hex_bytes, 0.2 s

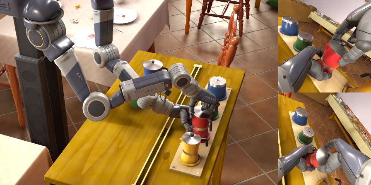R 240 1033 1298, 1 100 0, 93 -1 36, 64, tips 15 6 124, 24 85 125, 7 86 126, -10 43 55, -22 42 51. L 239 1116 1302, 54 48 -70, -79 0 -61, 57, tips 15 -8 125, 24 -79 125, 7 -81 125, -10 -41 57, -21 -41 52. Base. Camera 1159, 0 59 81, 100 0 0

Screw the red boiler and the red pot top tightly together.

7FE7FC8018097FECE87C48008008008008008008008008008008008008008008008008008008008008009008008008008008008008008008007FC7EF7F47FB7F47F5800800800
